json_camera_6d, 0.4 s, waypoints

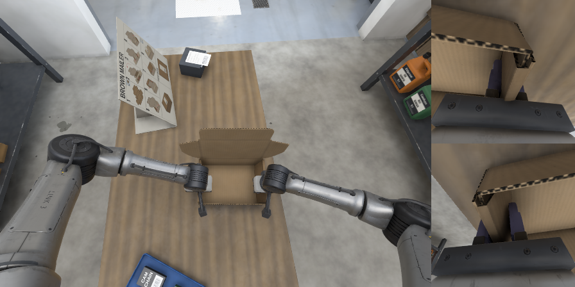R 182 176 768, -3 38 93, -100 -1 -3, 21. L -63 175 781, -1 38 93, -100 -1 -1, 9. Base. Head 3 68. Camera 1619, 0 -38 -93
{"right": {"position": [0.182, 0.176, 0.768], "rotation": [-0.001, 0.926, -0.376, -0.999, -0.014, -0.032], "gripper": 0.021}, "left": {"position": [-0.063, 0.175, 0.781], "rotation": [-0.003, 0.926, -0.378, -1.000, -0.007, -0.011], "gripper": 0.009}, "base": [0.000, 0.000, 0.000], "head": [0.058, 1.183]}

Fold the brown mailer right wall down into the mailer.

{"right": {"position": [0.186, 0.179, 0.776], "rotation": [-0.002, 0.927, -0.376, -1.000, -0.003, -0.003], "gripper": 0.009}, "left": {"position": [-0.063, 0.175, 0.781], "rotation": [-0.004, 0.928, -0.373, -1.000, -0.015, -0.026], "gripper": 0.004}, "base": [0.000, 0.000, 0.000], "head": [0.058, 1.183]}
